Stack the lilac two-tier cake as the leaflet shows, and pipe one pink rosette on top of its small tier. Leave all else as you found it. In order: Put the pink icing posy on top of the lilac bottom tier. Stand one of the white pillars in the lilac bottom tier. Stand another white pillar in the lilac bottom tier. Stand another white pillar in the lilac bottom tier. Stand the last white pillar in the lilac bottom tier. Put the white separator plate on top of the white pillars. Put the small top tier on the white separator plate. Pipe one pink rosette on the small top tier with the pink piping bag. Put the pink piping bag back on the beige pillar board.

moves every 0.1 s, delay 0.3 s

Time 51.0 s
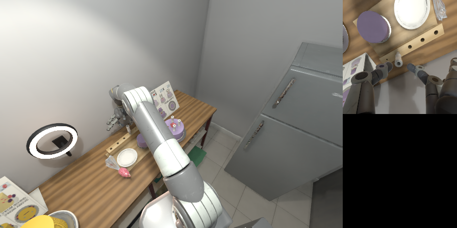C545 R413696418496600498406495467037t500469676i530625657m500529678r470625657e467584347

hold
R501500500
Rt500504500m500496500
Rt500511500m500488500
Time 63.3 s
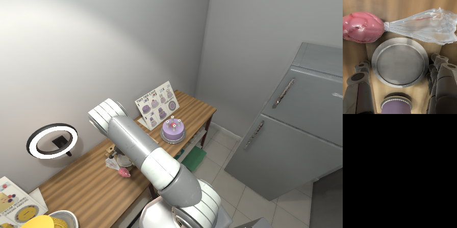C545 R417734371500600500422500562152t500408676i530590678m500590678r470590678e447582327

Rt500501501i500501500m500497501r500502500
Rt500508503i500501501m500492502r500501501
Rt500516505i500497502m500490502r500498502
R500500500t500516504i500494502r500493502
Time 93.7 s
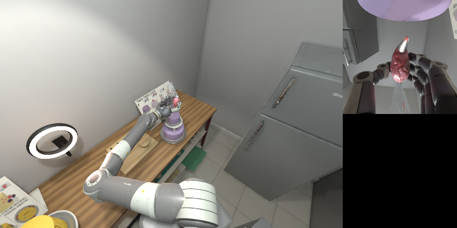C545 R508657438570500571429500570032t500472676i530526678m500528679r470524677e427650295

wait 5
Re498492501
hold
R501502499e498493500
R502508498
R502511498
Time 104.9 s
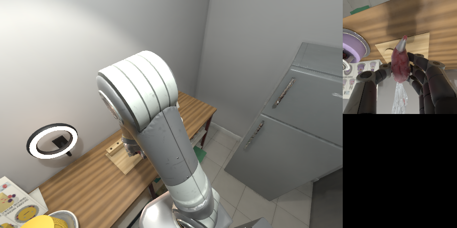C545 R444684359484593533419507442022t500478676i530521679m500523679r470518677e484534297

R474523481492485493500
R474522481492485493500
R476523483492485492500
R477525484492485492500
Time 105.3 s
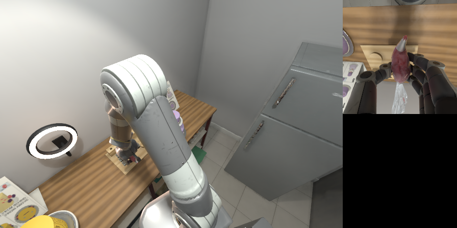C545 R433694350490598519435509424022t500478676i530521679m500523679r470518677e479541310

R479531488493488494500
R481538493496492497500
R485543499498496499500
R490544504
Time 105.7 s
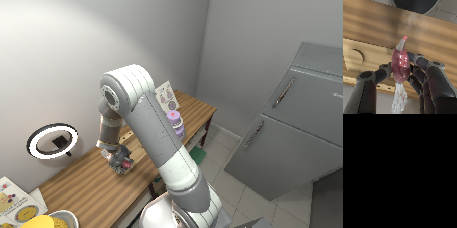C545 R423705342500600506455506411022t500478676i530521679m500523679r470518678e469553321

R494537505
R497527503
R499519502
R500515500
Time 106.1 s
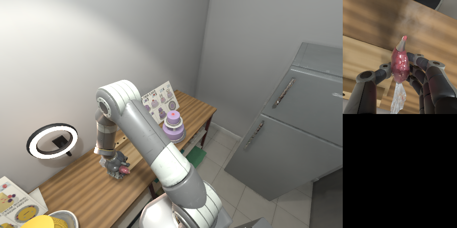C545 R417724342502600503460504408022t500478676i530521679m500523679r470518678e458568327

R500509500
hold
hold
R501500501
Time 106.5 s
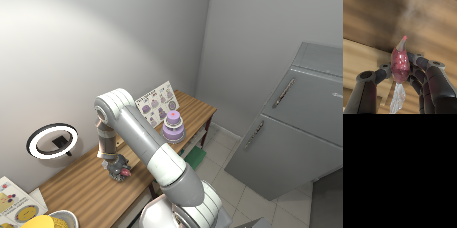C545 R416733343502600503460504408022t500478676i530521679m500523679r470518678e454574328

hold
hold
hold
hold
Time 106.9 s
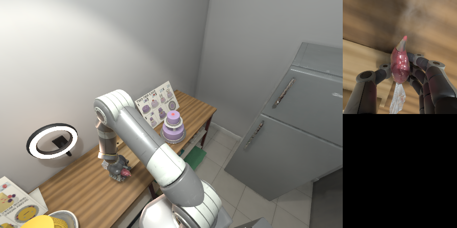C545 R416733343501600503460504408022t500478676i530521679m500523679r470518677e454574328

Rt500504499i500497499m500495499r500501500
R500499500t500493500i500508500m500506500r500511501
Rt500477500i500520500m500520499r500525501
Rt500472500i500520500m500520500r500523501
Rt500477499i500521499m500521499r500522499
Ri500514499
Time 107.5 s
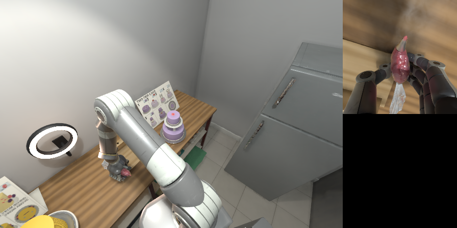C545 R416733343501600504460504408030t500474676i530526679m500527679r470524678e454573328

Rm500507499
R500498500
R500490500t500499500i500501500
R501480500t500496500i500504500m500504500r500504500
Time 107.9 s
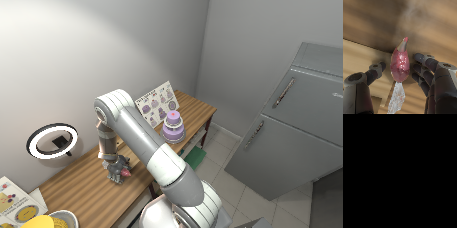C545 R416733343501600504460504408077t500449676i530549678m500549678r470549678e454573328

R502469498t500488500i500512500m500512500r500512500
R505460495t500485500i500514500m500514500r500514500
R512458490i500511500
R518460485r500505500
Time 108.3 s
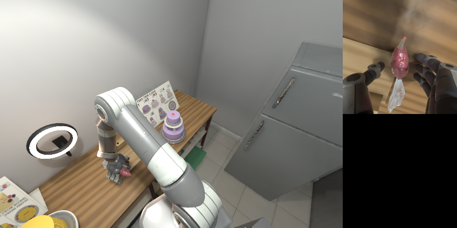C545 R416726343501600504460504408083t500446676i530552678m500553678r470553678e459567327

R519463484m500502500
R518466484
R514475488
R509484492
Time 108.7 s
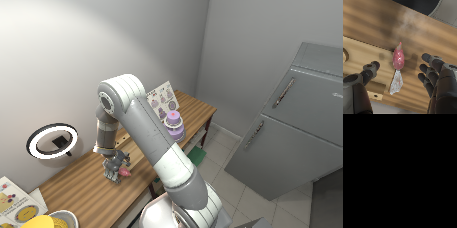C545 R422708338501600504460504408108t500433676i530565678m500565678r470565678e470552320

R504493496
R501498499
hold
hold
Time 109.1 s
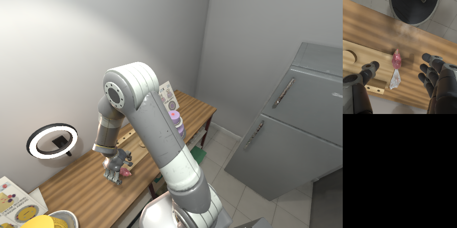C545 R427698333501600504460504408109t500433676i530565678m500565678r470565678e477545315

hold
hold
hold
hold
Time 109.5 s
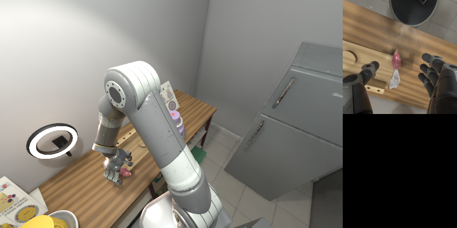C545 R427698333501600504460504408110t500433676i530565678m500565678r470565678e477545315

hold
hold
hold
hold
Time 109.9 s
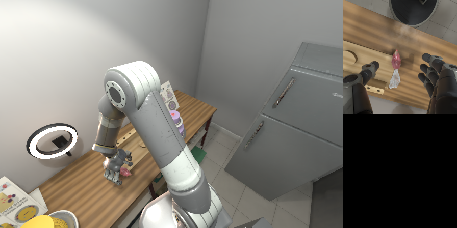C545 R427698333501600504460504408110t500433676i530565678m500565678r470565678e477545315

hold
hold
hold
hold
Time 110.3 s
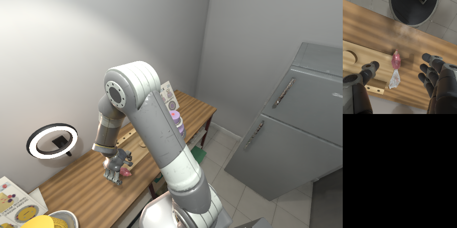C545 R427698333501600504460504408110t500433676i530565678m500565678r470565678e477545315

hold
hold
hold
hold
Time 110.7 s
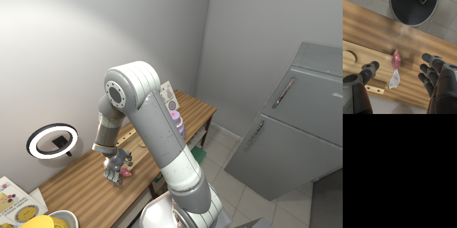C545 R427698333501600504460504408110t500433676i530565678m500565678r470565678e477545315

done
